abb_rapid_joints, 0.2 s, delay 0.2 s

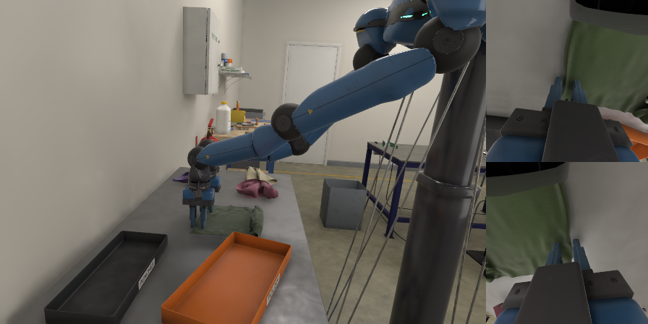R joints -5 32 57 0 -89 -84, 616 -172 13, 0 0 -100, 100 -3 0, 25. L joints -25 53 17 0 -70 -66, 620 -36 13, 0 0 -100, -100 2 0, 23. Torso joints 756. Base. Camera 442 892 469, 4 -97 -24, -100 -6 5
T_ROB_R: MoveAbsJ [-4.6,31.7,56.9,0.2,-88.8,-83.9], vmax, fine, tool0;
T_ROB_R: g_MoveTo 25.1;
T_ROB_L: MoveAbsJ [-25.0,52.9,16.9,-0.1,-69.8,-66.4], vmax, fine, tool0;
T_ROB_L: g_MoveTo 22.7;
Set_torso [756.0];
Set_base [0.0,0.0,0.0];

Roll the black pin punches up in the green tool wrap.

T_ROB_R: MoveAbsJ [-4.6,30.8,57.9,0.2,-88.8,-83.9], vmax, fine, tool0;
T_ROB_R: g_MoveTo 14.2;
T_ROB_L: MoveAbsJ [-25.2,50.2,21.9,-0.1,-72.1,-66.2], vmax, fine, tool0;
T_ROB_L: g_MoveTo 13.4;
Set_base [-0.1,0.2,0.0];
